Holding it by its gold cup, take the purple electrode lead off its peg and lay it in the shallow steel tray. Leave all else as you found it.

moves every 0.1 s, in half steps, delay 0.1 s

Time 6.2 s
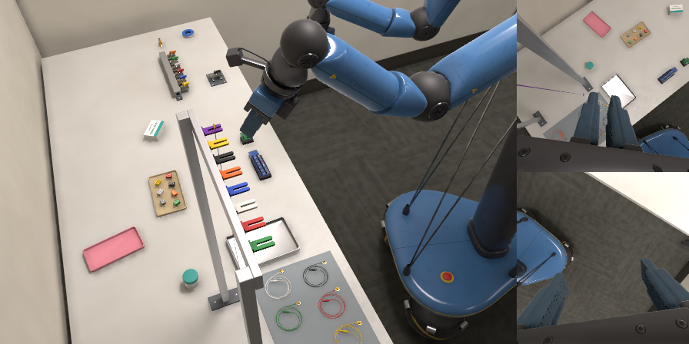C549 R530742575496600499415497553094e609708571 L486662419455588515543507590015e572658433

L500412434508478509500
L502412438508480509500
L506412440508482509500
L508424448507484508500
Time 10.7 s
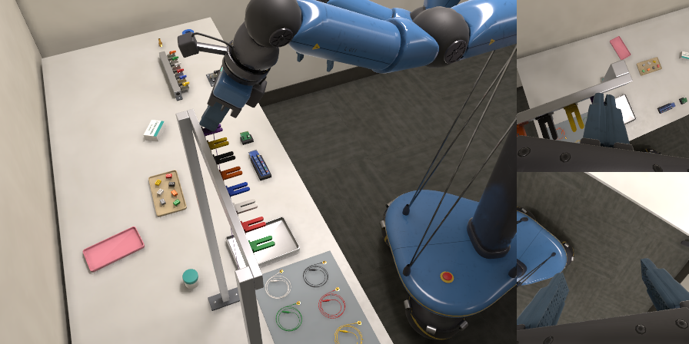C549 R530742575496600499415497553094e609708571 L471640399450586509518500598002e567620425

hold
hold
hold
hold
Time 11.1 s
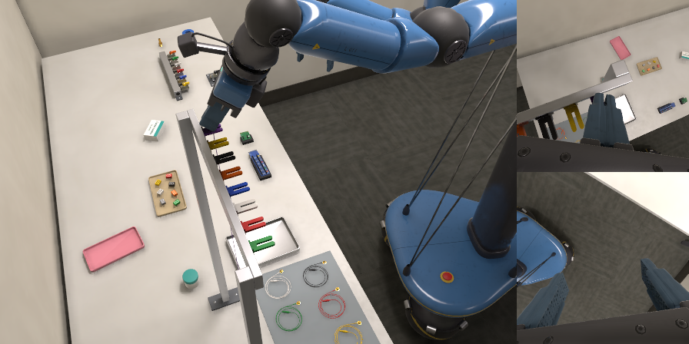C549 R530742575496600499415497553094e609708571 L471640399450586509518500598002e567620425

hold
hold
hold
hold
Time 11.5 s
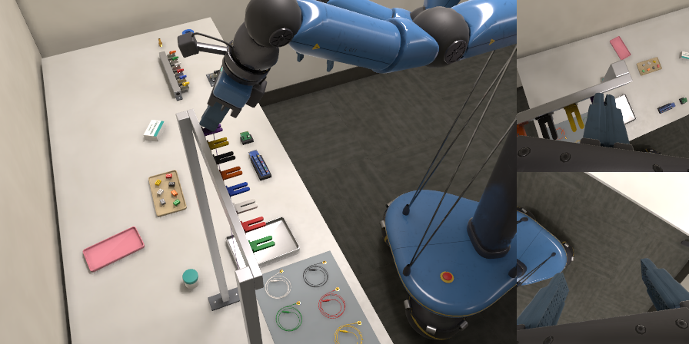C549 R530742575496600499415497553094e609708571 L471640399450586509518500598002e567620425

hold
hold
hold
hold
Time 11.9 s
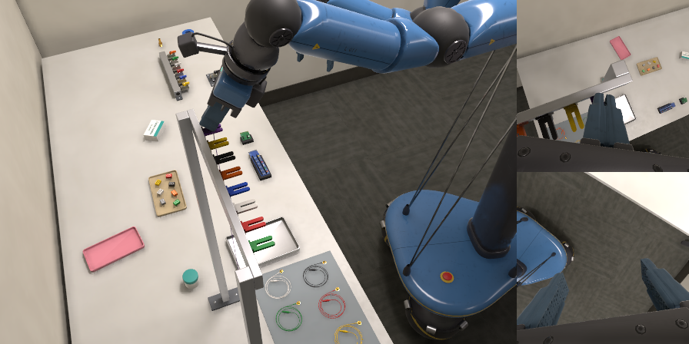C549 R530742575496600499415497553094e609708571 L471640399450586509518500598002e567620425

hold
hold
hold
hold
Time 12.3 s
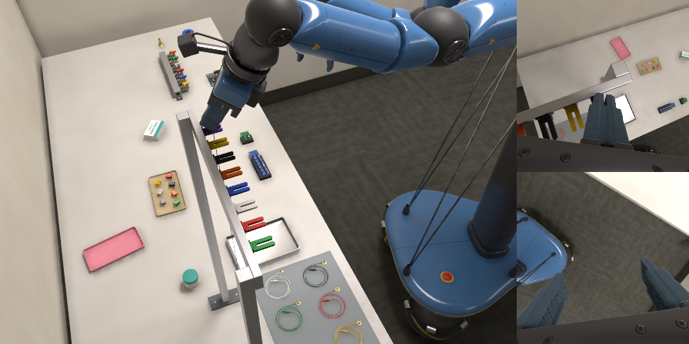C549 R530742575496600499415497553094e609708571 L471640399450586509518500598002e567620425

hold
hold
hold
hold
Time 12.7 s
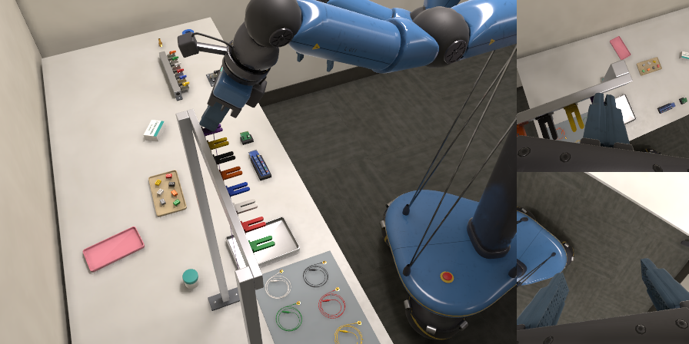C549 R530742575496600499415497553094e609708571 L471640399450586509518500598002e567620425

hold
L508490502
L518480506
L529484513
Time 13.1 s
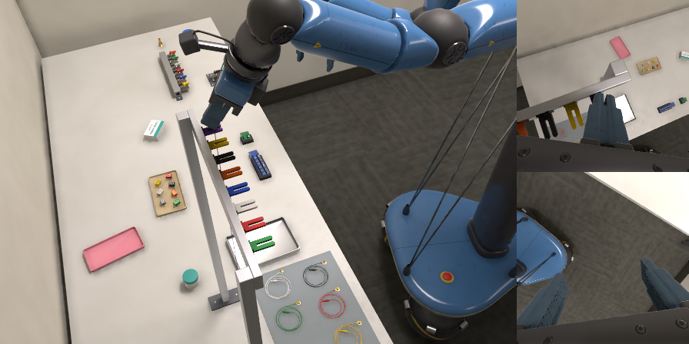C549 R530742575496600499415497553094e609708571 L472638400450586509518500598002e567621424

L538494519
L534500536503504505500
L522502552505510511500
L507504566506516517500
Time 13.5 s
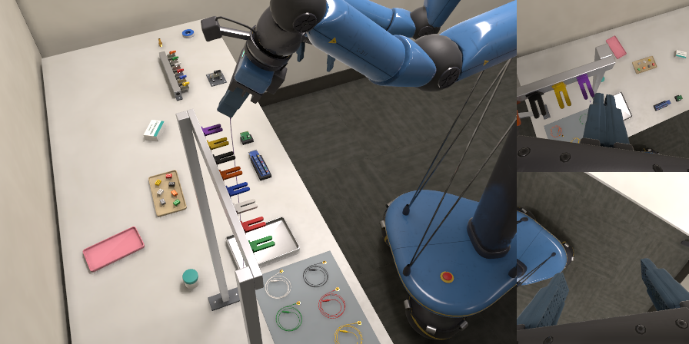C549 R530742575496600499415497553094e609708571 L479637406448585511520500598002e568633425

L494504574506518522500
L487506576506518522500
L487504571507518519500
L490504560508516516500
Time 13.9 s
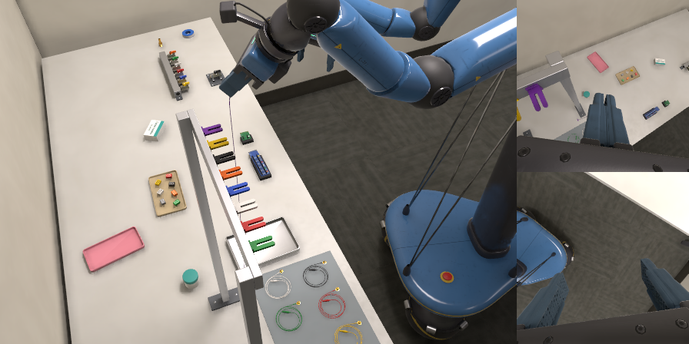C549 R530742575496600499415497553094e609708571 L478638421437575521532500595002e569647429

L492502552508512516500
L493502546507510515500
L494502541505510511500
L495502538505510511500
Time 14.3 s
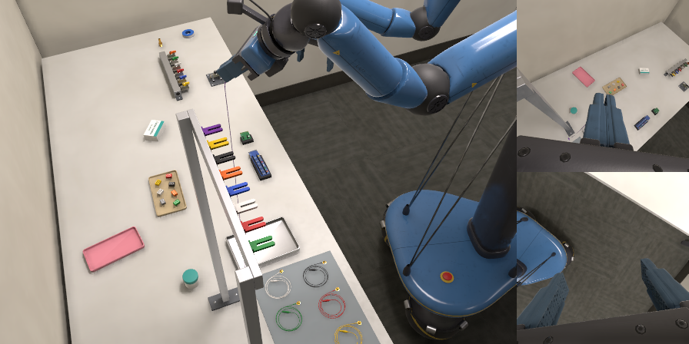C549 R530742575496600499415497553094e609708571 L476638432432566531541499591002e570655433

L496502535505510511500
L495502531505508509500
L496502528504506507500
L498500515503504505500
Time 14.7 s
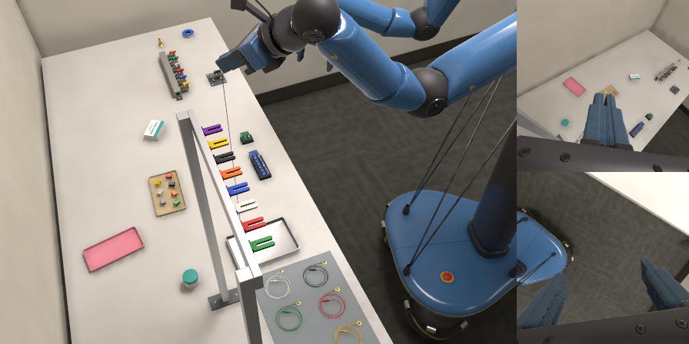C549 R530742575496600499415497553094e609708571 L475639440430560538547499588002e571659436

hold
hold
hold
hold
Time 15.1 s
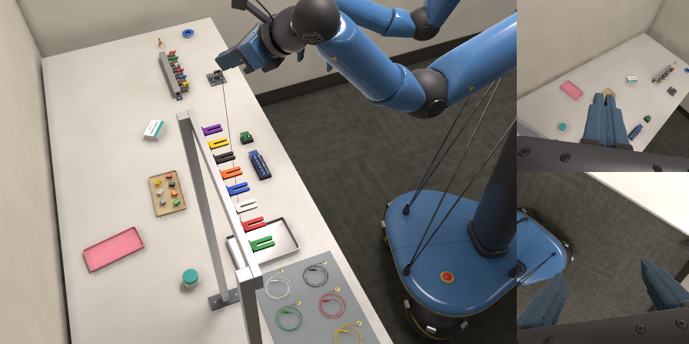C549 R530742575496600499415497553094e609708571 L475639441429559539548499588002e571660436

R500502500
R500506500 L501498502
R500510500e500512500 Le496502500
R500514500e500520500 Le493506500
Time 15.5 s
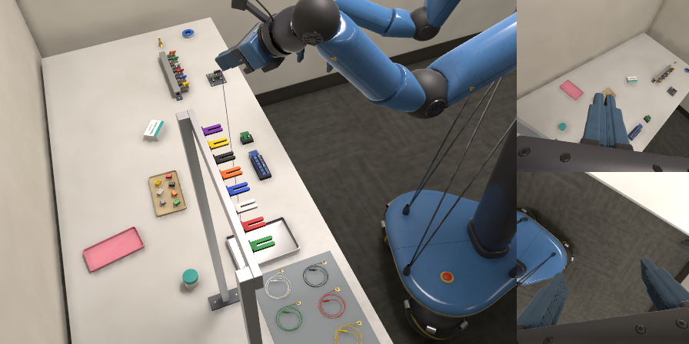C549 R530743575496600499415497553094e609708571 L475639441429559539548499588002e571660436

R500518500e500524500 Le492506498
R500522500e500524500 Le492504498
R501528502e500530500 L500498500e492506498
R501532502e500534500 Le491508496
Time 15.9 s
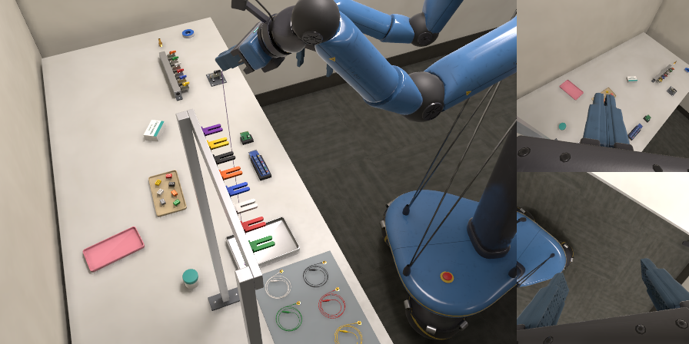C549 R530748575496600499415497553094e609713571 L475639441429559539548499588002e570662436

R502534499e500536500 Le491508496
R500536500e500538500 Le491508496
R500540500e500540500 Le491508496
R500542500e500540500 Le491508496
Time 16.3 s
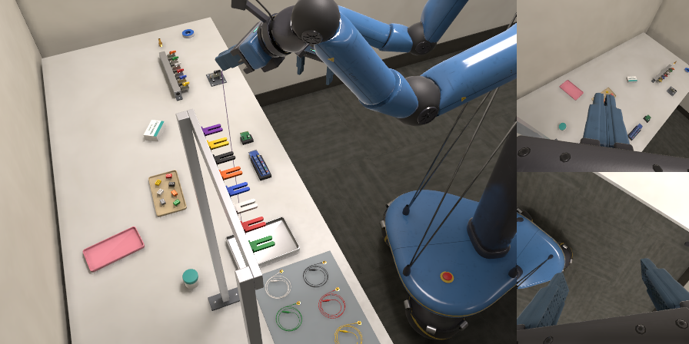C549 R530757575496600499415497553094e609723571 L475639441429559539548499588002e567664435

R500542500e502540499 Le492506498
R500542500e502540499 Le492506498
R502542499e502540499 Le492506498
R502540499e502540499 Le493506497
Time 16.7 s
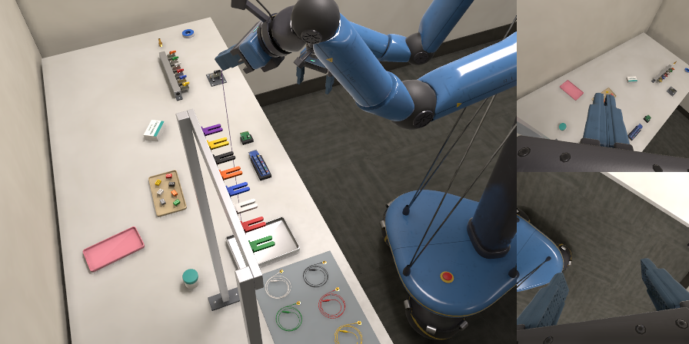C549 R530767575496600499415497553094e609732571 L475639441429559539548499588002e565665434

R500538500e500540500 Le495506499
R500538500e500540500 Le495504499
R501534502e498540501 Le495504499
R501530502e498538501 Le496504500
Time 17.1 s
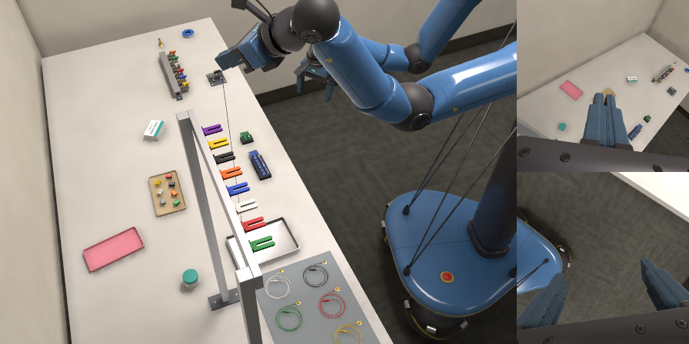C549 R530775575496600499415497553094e609741571 L475639441429559539548499588002e564666434

R500528500e498532501 L502500499e497504499
R500524500e500526500 Le497502499
R500518500e500520500 Le498502501
R500514500e500514500 L501500502
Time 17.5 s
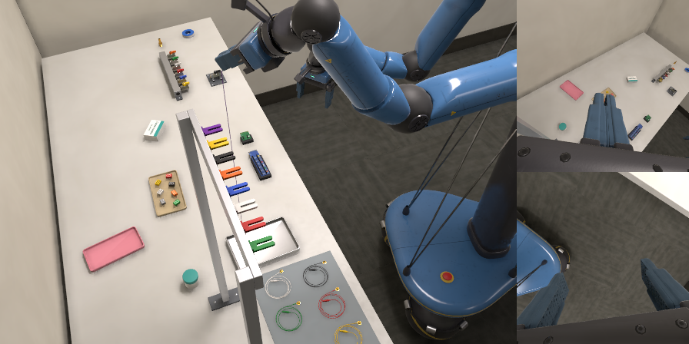C549 R530780575496600499415497553094e609747571 L475639441429559539548499588002e564667434

R500510500e500508500
hold
hold
hold
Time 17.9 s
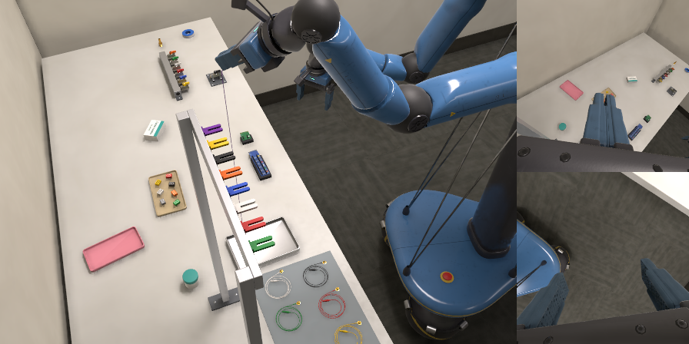C549 R530782575496600499415497553094e609748571 L475639441429559539548499588002e564667434

R502500499
hold
hold
hold
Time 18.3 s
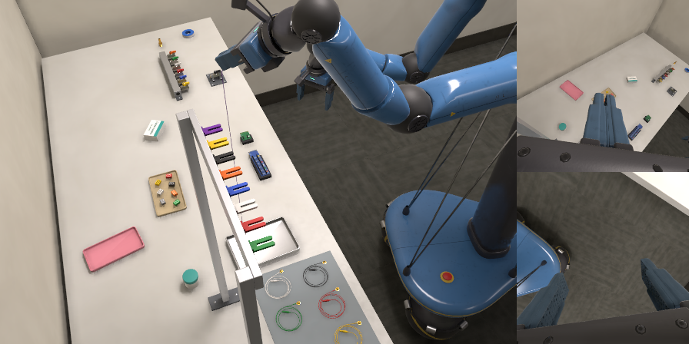C549 R530782574496600499415497553094e609748571 L475639441429559539548499588002e564667434

hold
hold
hold
hold
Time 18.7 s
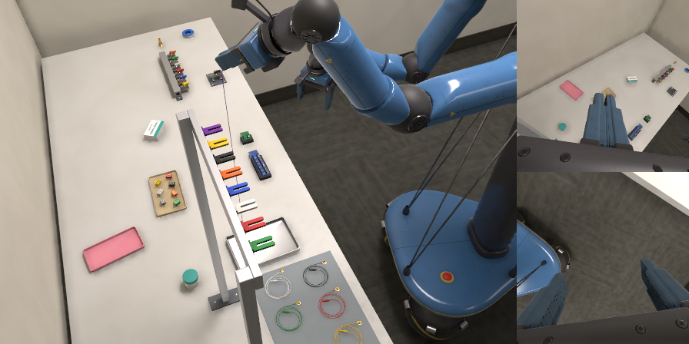C549 R530782574496600499415497553094e609748571 L475639441429559539548499588002e564667434

hold
hold
hold
hold
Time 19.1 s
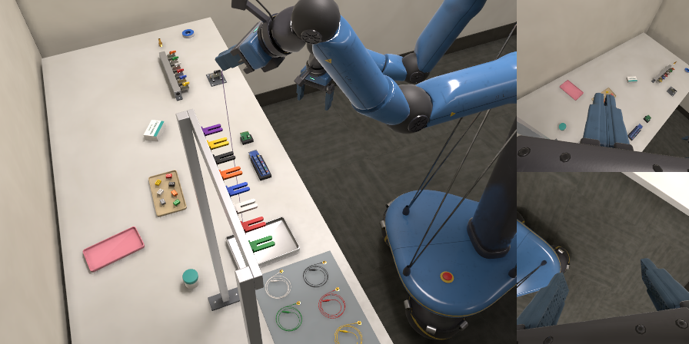C549 R530782574496600499415497553094e609748571 L475639441429559539548499588002e564667434

hold
hold
hold
hold
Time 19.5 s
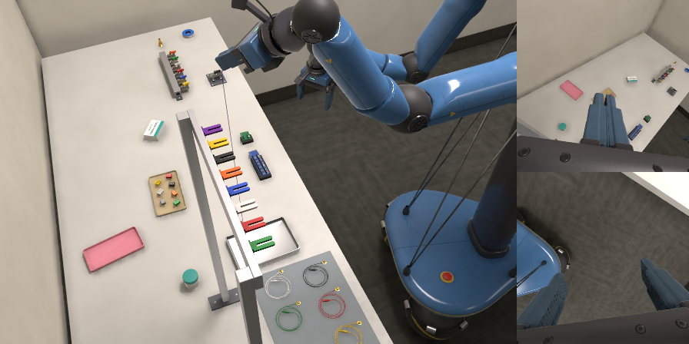C549 R530782574496600499415497553094e609748571 L475639441429559539548499588002e564667434

hold
hold
hold
hold
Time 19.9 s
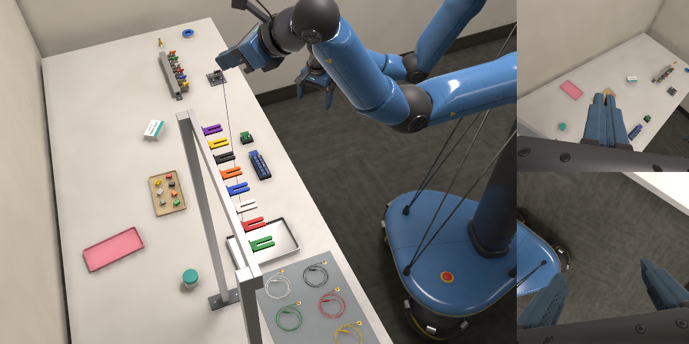C549 R530782574496600499415497553094e609748571 L475639441429559539548499588002e564667434

hold
hold
hold
hold
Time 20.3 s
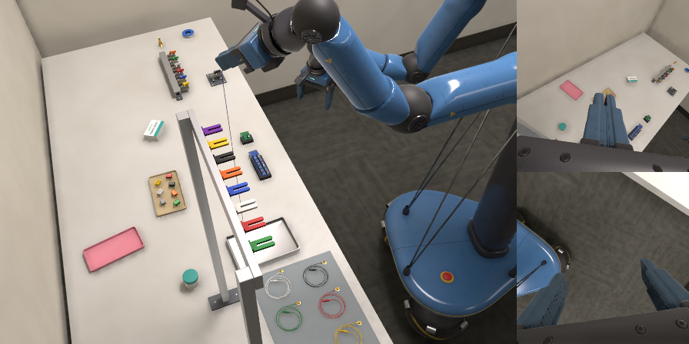C549 R530782574496600499415497553094e609748571 L475639441429559539548499588002e564667434

L508522514498500501500
L517544532
L525550553
L534548568499502498500
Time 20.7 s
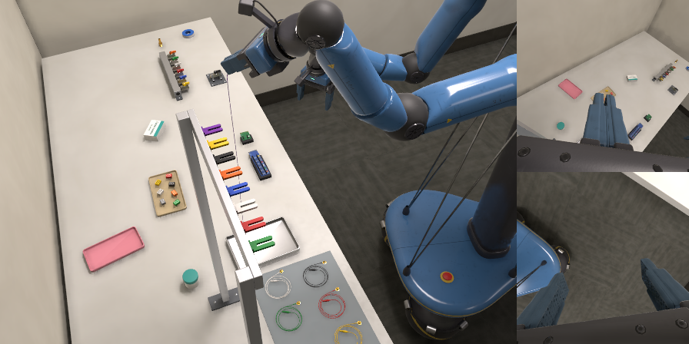C549 R530782574496600499415497553094e609748571 L478647448428558538548500588002e564678438

L544550576
L547548574
L544548557499500498500
L541548536
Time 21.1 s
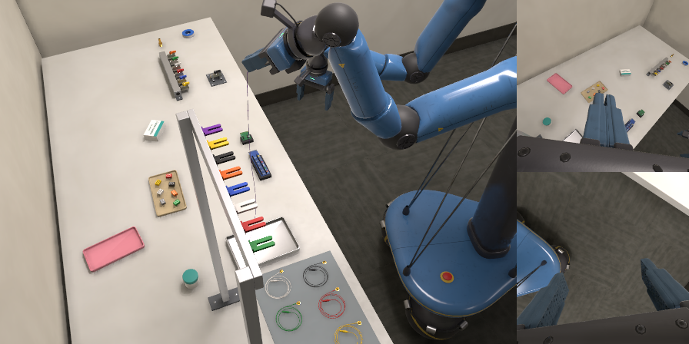C549 R530782575496600499415497553094e609748571 L487656462429559538548501588002e565690445

L535548507
L528548481501500497500
L520550455
L512550439
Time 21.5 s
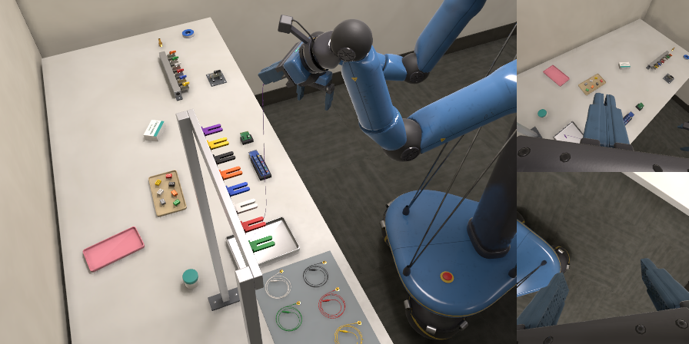C549 R530782575496600499415497553094e609748571 L494667461429560538548500588002e569702447

L500548430
L486548434499500498500
L471548445
L461548458499500498500
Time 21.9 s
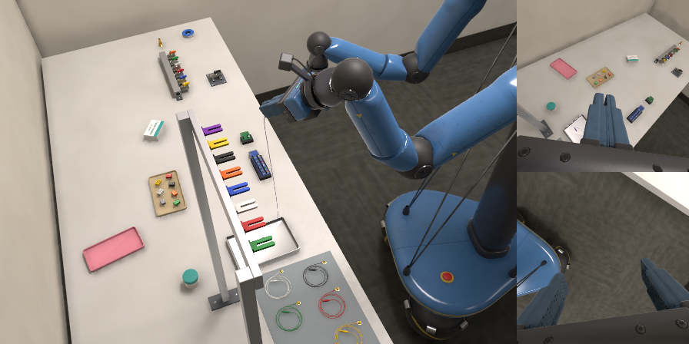C549 R531782574496600499415497553094e609748571 L492678447430561538548500588002e575708439

L456548473498500497500
L455546488496500498500
L456546505496498498500
L459548521497498495500
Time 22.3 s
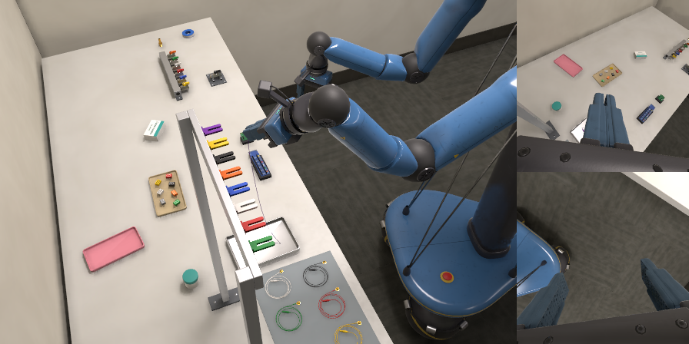C549 R530782574496600499415497553094e609748571 L482689442432563538549500587002e576709437

L459548537497500495500
L457546549497500495500
L457548557497500495500
L459548555
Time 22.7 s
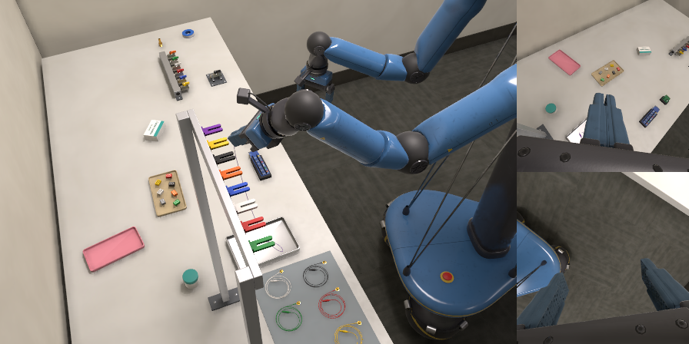C549 R530782574496600499415497553094e609748571 L473700451435567536548500588002e574709443

L468548540498498497500
L483548518497498495500
L507548481497500495500
L531548451498500497500
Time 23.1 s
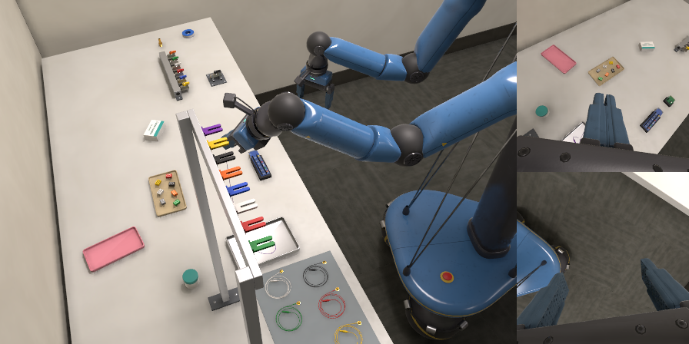C549 R530782575496600499415497553094e609748571 L467710458437569534548500588002e573709449

L551548438498500497500
L565548442497500495500
L574548464497500495500
L576548491497502495500
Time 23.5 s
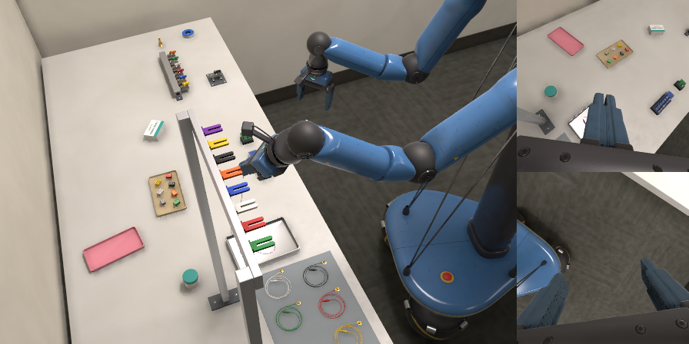C549 R530782574496600499415497553094e609748571 L479721445439572533548501588002e580718444

L571550513499502494500
L562550525499500494500
L544548530497500495500
L527548528497500495500
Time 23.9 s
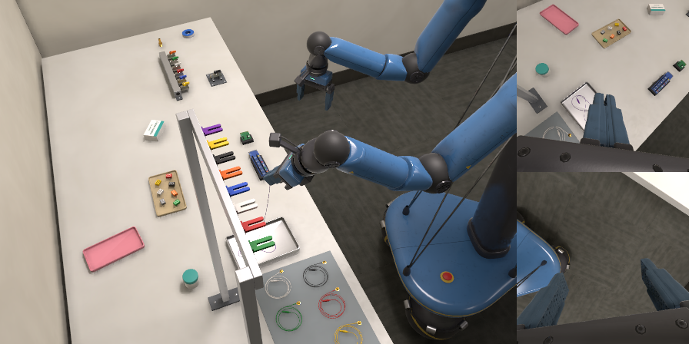C549 R531782575496600499415497553094e609748571 L495734448442575531548501588002e594733447

L510550524499500494500
L497550518497500495500
L486548511497500495500
L480548505497500495500
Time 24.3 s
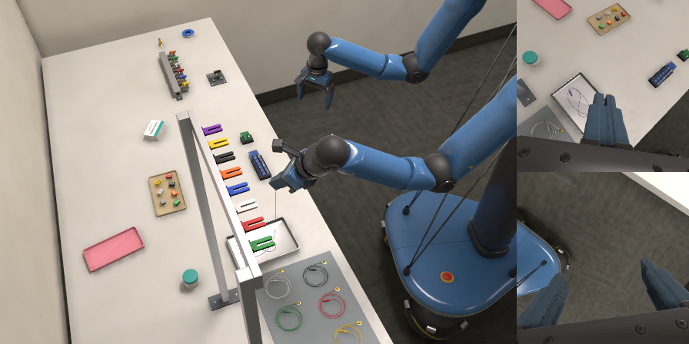C549 R530782575496600499415497553094e609748571 L494745453445578530548500588002e596735450

L475548501497500495500
L470546497498500497500
L465546493498500497500
L462548488497500495500
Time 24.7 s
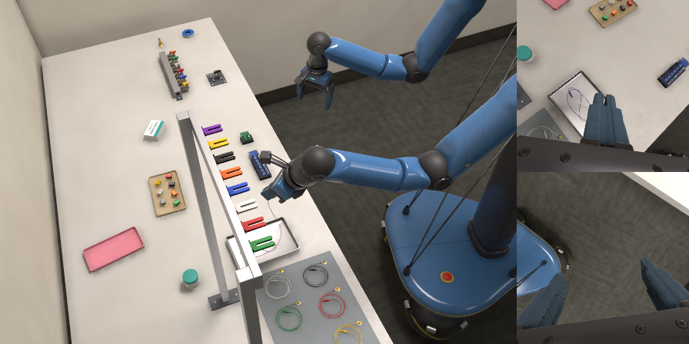C549 R530782574496600499415497553094e609748571 L489754452448580529548500588002e594734451

L463548485
L465548481498500497500
L469548477497498495500
L472546473495498496500
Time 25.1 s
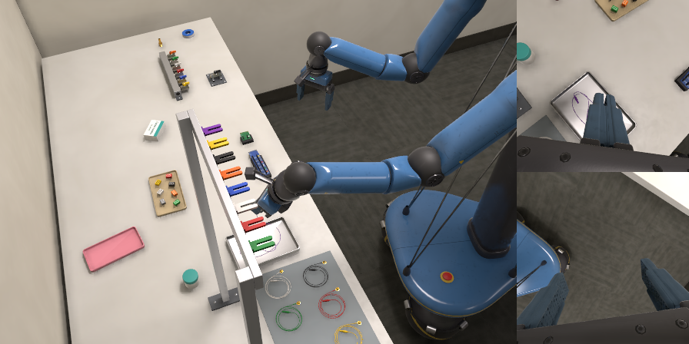C549 R530782574496600499415497553094e609748571 L481765449451583528549500587002e588728449

L477546474496500498500
L483546475498500497500
L489546481497500495500
L494546487497500495500
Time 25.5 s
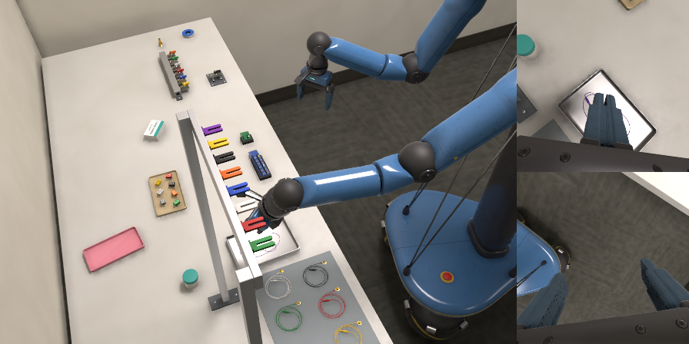C549 R530782574496600499415497553094e609748571 L476776444454585526548500588002e582721447

L501548497497500495500
L507548508497498495500
L515548517
L521548523498500497500
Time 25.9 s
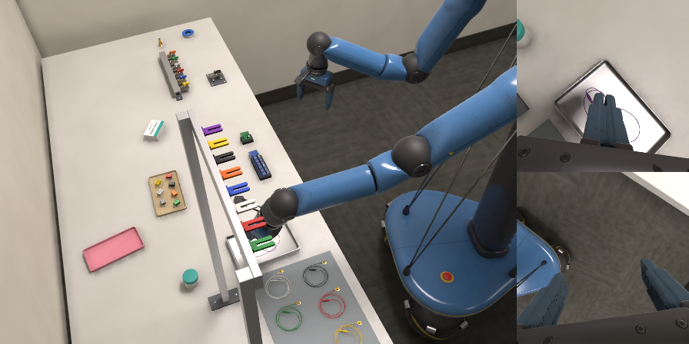C549 R530782574496600499415497553094e609748571 L476787444457587524548500588002e577715446

L522546521497500495500
L518540517497500495500
L514532512
L506520506499500498500
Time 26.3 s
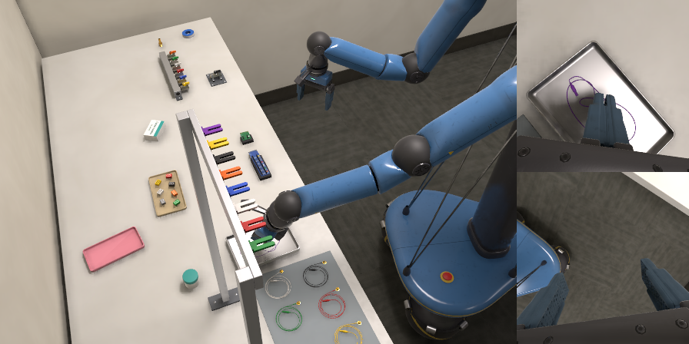C549 R530782575496600499415497553094e609748571 L481797448460589522548500588002e579717449

L503512501
L500502500
hold
hold
